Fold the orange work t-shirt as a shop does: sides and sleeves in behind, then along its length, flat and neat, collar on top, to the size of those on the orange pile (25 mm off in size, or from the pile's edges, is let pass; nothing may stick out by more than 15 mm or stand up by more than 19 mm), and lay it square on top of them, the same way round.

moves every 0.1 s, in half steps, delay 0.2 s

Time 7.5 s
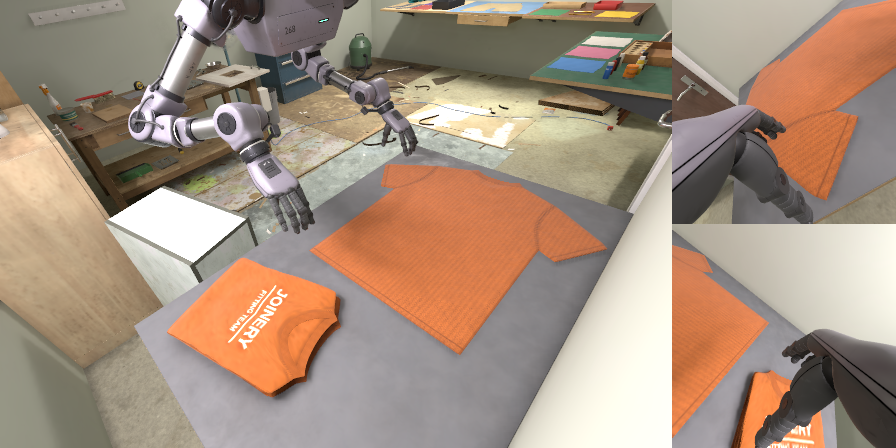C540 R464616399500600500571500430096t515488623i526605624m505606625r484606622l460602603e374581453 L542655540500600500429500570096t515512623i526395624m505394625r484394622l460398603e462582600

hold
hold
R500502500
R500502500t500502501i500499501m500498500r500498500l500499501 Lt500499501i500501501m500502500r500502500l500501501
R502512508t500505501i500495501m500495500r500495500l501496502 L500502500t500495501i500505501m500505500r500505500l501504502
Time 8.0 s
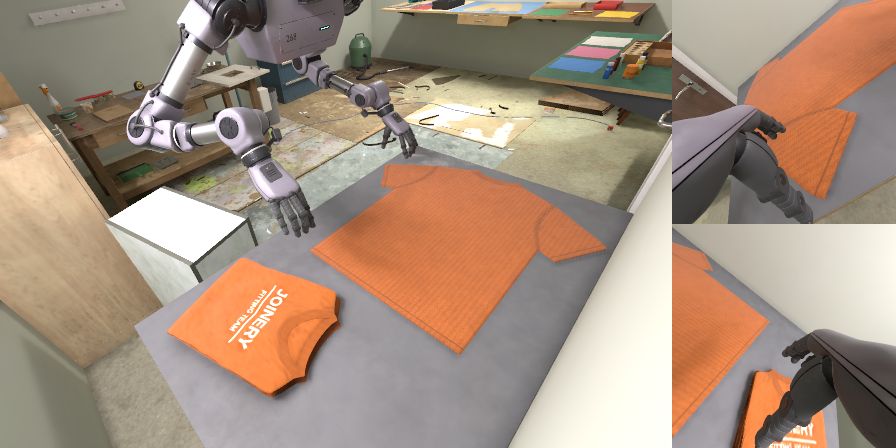C540 R464617399500600500571500430096t515488623i526605624m505606625r484606622l460602603e374581451 L542656540500600500429500570096t515512623i526395624m505394625r484394622l460398603e462583600

R504522513t500508501i499492501m500492500r501492500l501494503 L500504500t500492501i499508501m500508500r501508500l501506503
R506530519t500509501i499491500m500490500r501490500l501493503 L498506501t500490501i499509500m500510500r501510500l501507503
R506532519t500510500i500495499m500489500r501490500l501494503 L497506499t500490500i500505499m500511500r501510500l501506503
R507538523t500511500i500497498m500489500r501490500l501494503 L497508499t500490500i500503498m500511500r501511500l501506502
R508542527t500511500i500496499m500489500r501490500l501493502 L498508501t500489500i500504499m500511500r501511500l501507502
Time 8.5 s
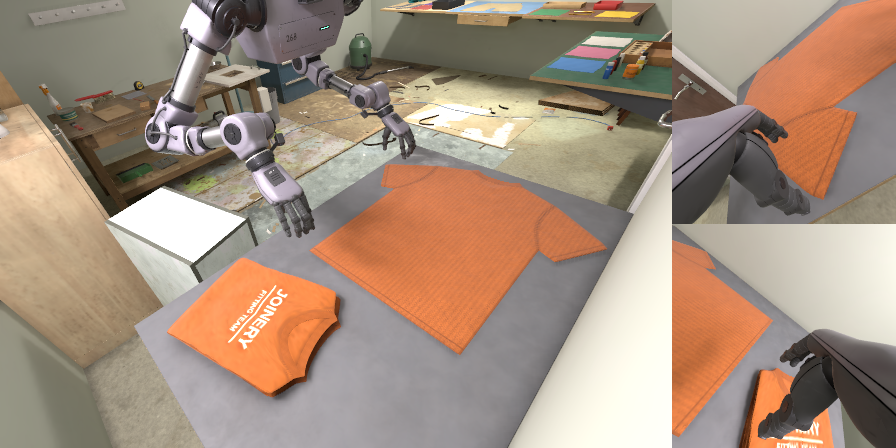C540 R465622402500600500571500430082t515498625i525593627m505596625r485596622l462595607e378588459 L542657540500600500429500570082t515502625i525407627m505404625r485404622l462405607e462583599

R509544529t500511500i499493500m500489500r501489500l502491502 L496508501t500489500i499507500m500511500r501511500l502508502
R508546527t500511500i499490500m500489500r501489500l502491501 L496508499t500489500i499510500m500511500r501510500l502509501
R509548529t500503500i499489500m500495500r500495500l501495500 L496508499t500496500i499511500m500505500r500505500l501506500
R510548531t500502500i499491500m500496500r500496500l501496500 L497508499t500497500i499509500m500504500r500504500l501504500
R510548531t500502500i500496500l501496500 L496510499t500497500i500504500l501504500
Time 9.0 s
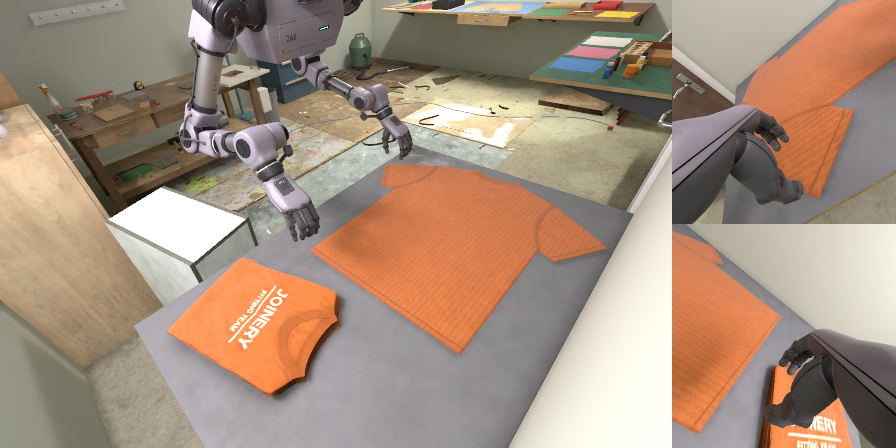C540 R468634410500600500571500430050t515515625i524581626m505578625r486579622l465581610e392600482 L541659539500600500429500570050t515485624i524419626m505422625r486421622l465419610e461583598

R510550531t500503500i500498500l501496500 L496510499i500502500l501504500
R509550529t500508499i500495499m500497499 L496508499t501485498i499508499m500505499
R509548529t499500500i500499500m500499500l500501500 L497508499t500499500i500501500m500501500
R509548529t500499500l500499500 L497508499i500499500m500499500
R509546529t500498500i500502500m500501500l500499500 L496508499
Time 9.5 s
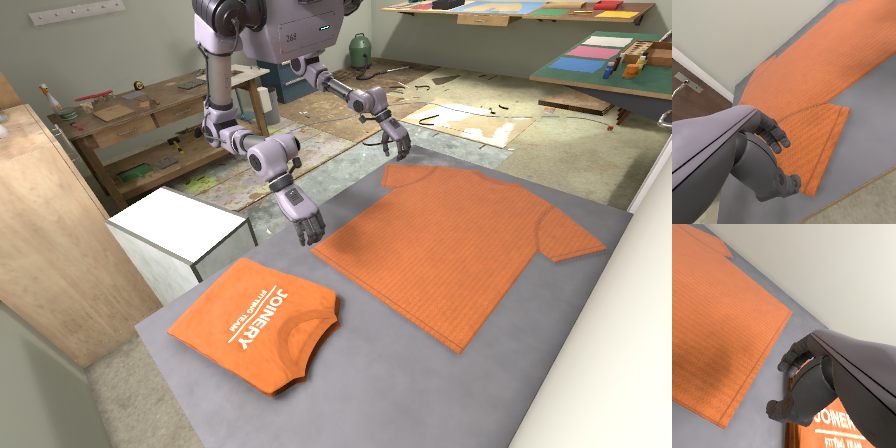C540 R470647418500600500571500430040t515520624i523574625m505575625r487577622l466577610e402602497 L540661539500600500429500570034t516476624i523427625m505426625r487423622l466423609e460583597

R510544526m500501500l500499500 L496508501
R510540524 L496508501
R508538525 L497506499
R507536523 L497506499
R506530519 L497506499
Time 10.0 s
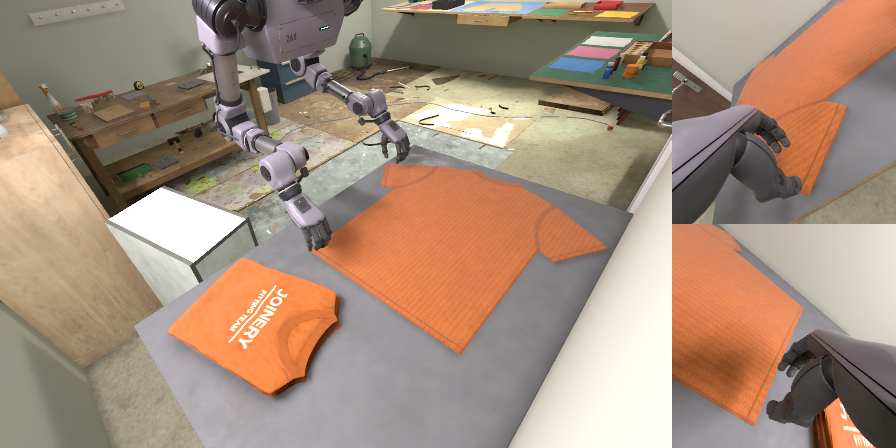C540 R472659425500600500571500430043t515518624i523576625m505576625r487577622l466577610e409602507 L539663539500600500429500570043t515482624i523424626m505424625r487423622l466423609e460583596

R505524515
R502514508
R501506502
hold
hold
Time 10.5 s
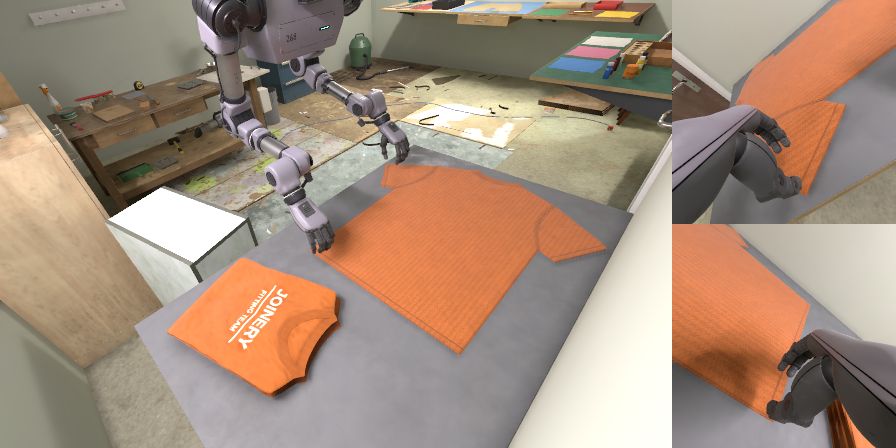C540 R473664428500600500571500430043t515518624i523576625m505576625r487577622l466577610e411601510 L539664539500600500429500570043t515482624i523424626m505424625r487423622l466423609e460583596

R500506500 L500508500
R500512500 L501514502
R500516500 L501518502
R500520500 L503518501
R502522499 L502520499
R502520499 L502520499
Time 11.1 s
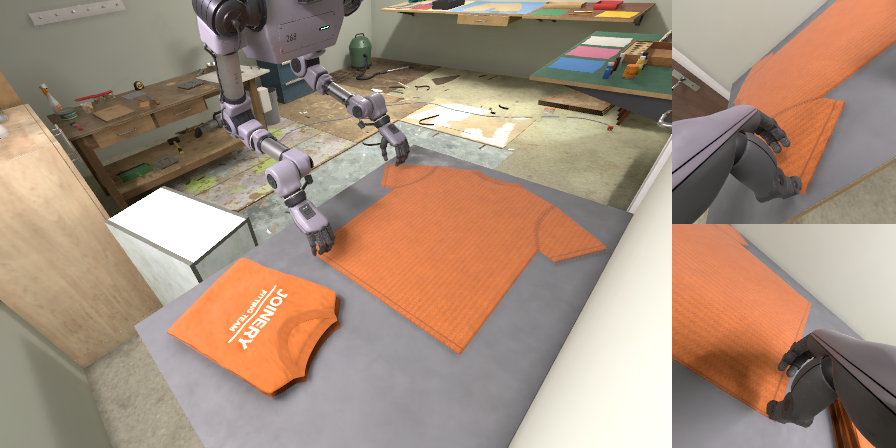C540 R473667428500600500571500430043t515518624i523576625m505576625r487577622l466577610e411601509 L539667539500600500429500570043t515482624i523424626m505424625r487423622l466423609e461584596

R502518499 L503518501
R500514500 L501514502
L501510502
R500502500
hold
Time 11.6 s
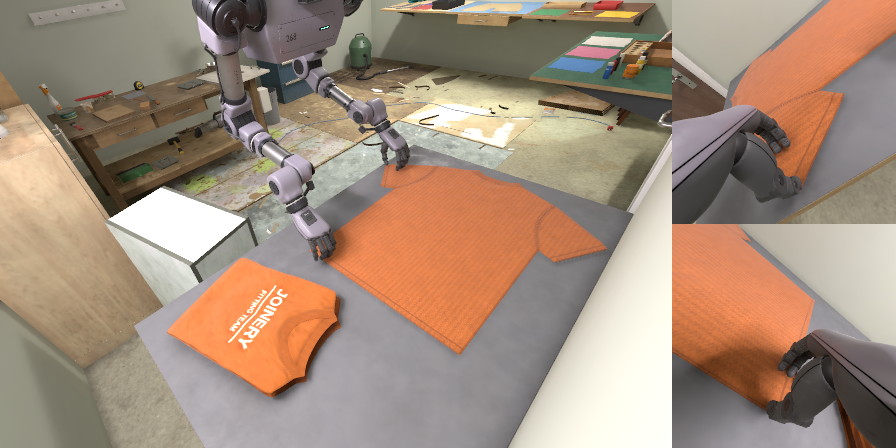C540 R474671428500600500571500430043t515518624i523576625m505576625r487577622l466577610e412602508 L539671539500600500429500570043t515482624i523424625m505424625r487423622l466423609e463586596

hold
R502502499t500501500i500499500m500499500r500498500l500499500 L500502500t500498500i500502500m500501501r500502500l500502500
R503502497t500505500i500495500m500496500r500495500l501496500 L501504497t500495500i500505500m500504500r500505500l501505500
R505502496500500500500m500496500r500495500 L503504497m500505500
R503502497t500504500i500496500m500496500r500495500l501496500 L503504497t500495500i500505500m500505500r500505500l501505500
R501502497t500504500i500496500m500496500r500495500l501496500 L501504497t500496500i500505500m500504500r500505500l501505500
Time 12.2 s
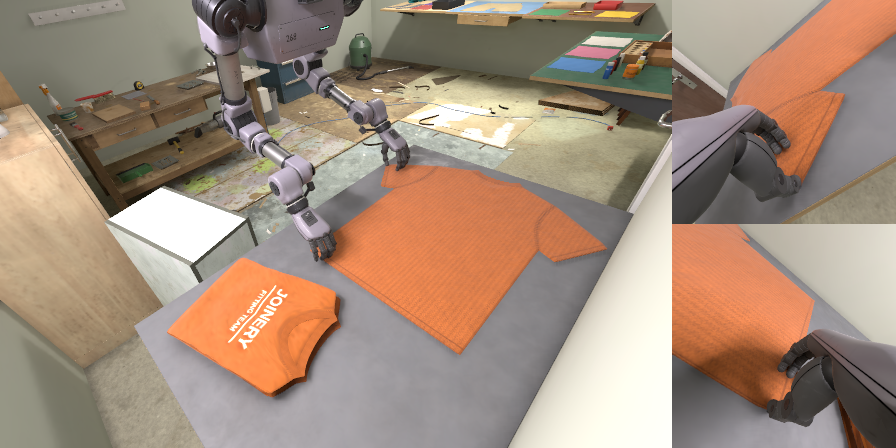C540 R474672427500600500571500430036t515521624i523572625m505572625r487573622l466574610e412602508 L540671539500600500429500570036t515479624i523428625m505428625r487427622l467427609e463586595

R503502497i500496500m500496500r500495500l501496500 L501504497t500496500i500505500m500504500r500505500l501505500
R503502497t500504500i500496500m500496500r500495500l501495500 L501504497t500495500i500505500m500505500r500505500l501505500
R501502497t500504500i500496500m500496500r500495500l501495500 L502504499t500495500i500505500r500505500l501505500
R501502497t500504500i500496500m500496501r500495500l501495500 L502504499t500495500i500505500m500504500r500505500l501505500
R503502497t500504500i500496500m500496501r500494500l501494500 L501504497t500495500i500505500m500505500r500505500l501505500
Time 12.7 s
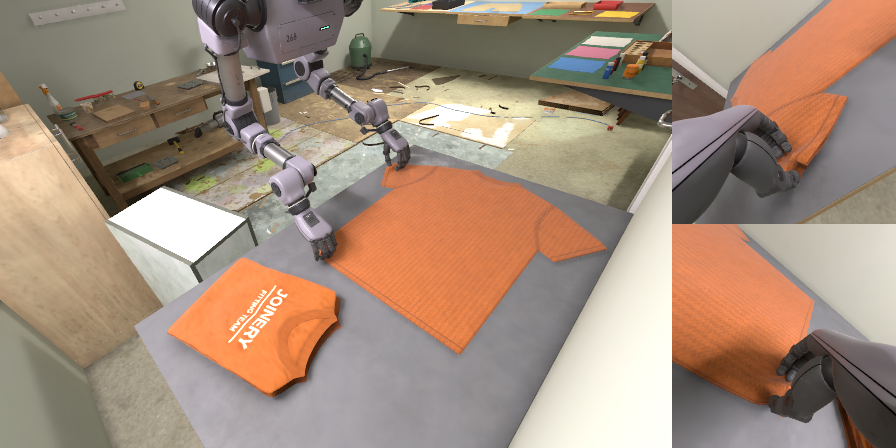C540 R475672426500600500571500430026t515526624i522567625m505567625r488565622l468567610e413603507 L541671538500600500429500570024t515473625i522435625m505434625r488435622l468435609e464587595

R503502497t500504500i500496500m500496500r500494500l501494500 L501504497t500495500i499505500r500505500l501505500
R503502497t500505500i500496500m500495500r501494500l501494500 L501504497t500495500i499505500m500505500r500505500l501505500
R501502497t500505500i500496500m500495500r501494500l501494500 L502506499t500495500i499506500m500505500r500505500l501505500
R501502497t500505500i500496500m500495500r501494500l501494500 L502506499t500495500i499506500m500505500r500505500l501505500
R501504497t500505500i500496500m500495500r501494500l501494500 L500506500t500494500i499506500m500505500r500506500l501505500
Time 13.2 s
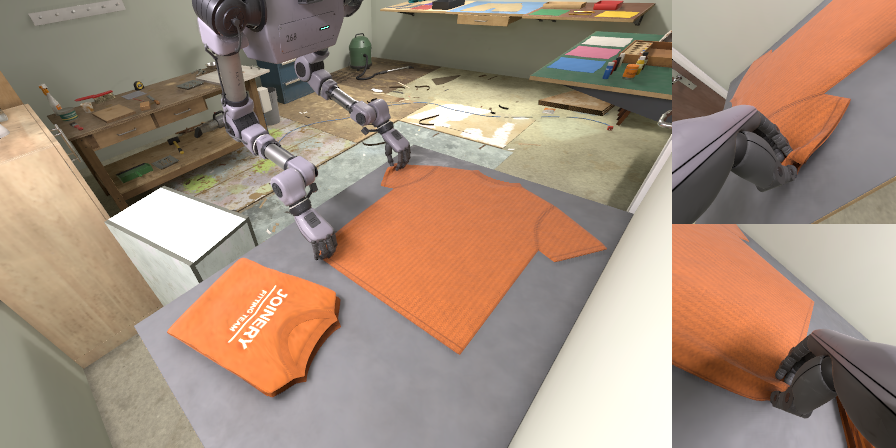C540 R477671425500600500571500430013t515532624i522561625m505559625r488556622l470558610e414603506 L542671537500600500429500570010t515466625i521442626m505441625r488443622l470443609e465588594

R501504497t500505500i500496500m500495500r501494500l501494500 L499506498t500494499i499506499m500505500r501506500l501505500
Rt500506500i500496500m500495500r500494499l501494499 Lt500493499i499507499m500505500r501506500l501506500
Rt500507499i500495500m500495500 Lt500497499i499507498m500505500r500505500
R498504501t500508499i500495500m500495500 Li500502499m500506500
Ri499494500m500495500 L497506503m500506499
